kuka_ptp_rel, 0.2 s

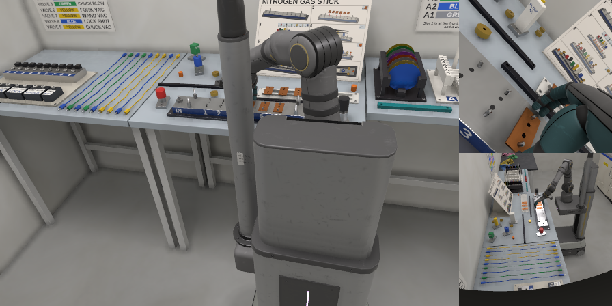R joints -30 4 19 117 -47 42 80, 396 263 894, 3 0 -100, 100 -1 3, 65, tips 13 1 105, 18 78 105, 3 78 105. Torso joints 428. Base. Camera -615 -11 1509, 74 27 -62, 27 -96 -9

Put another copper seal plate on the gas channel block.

PTP_REL {A1 0.02, A2 0.05, A3 0.00, A4 -0.08, A5 0.01, A6 0.02, A7 -0.04}
GRIP(67.8)
SET_thumb({thumb_x -0.1, thumb_y 1.0, thumb_z 0.1})
